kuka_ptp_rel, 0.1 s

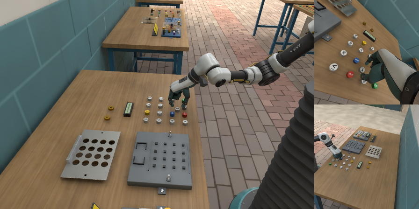R joints 6 31 101 9 -76 39, 464 -442 37, 0 0 -100, 84 -55 0, 19, tips 15 23 125, 15 70 126, 7 44 74, -10 40 66, -21 39 60. Torso joints 402. Base. Camera 914 244 608, -37 -73 -58, -90 44 2

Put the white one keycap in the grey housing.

PTP_REL {A1 -0.14, A2 -0.36, A3 -0.55, A4 -0.43, A5 0.56, A6 0.14}
GRIP(16.3)
SET_thumb({thumb_x 0.0, thumb_y 2.9, thumb_z 0.0})
SET_index({index_x 0.0, index_y -2.9, index_z 0.0})
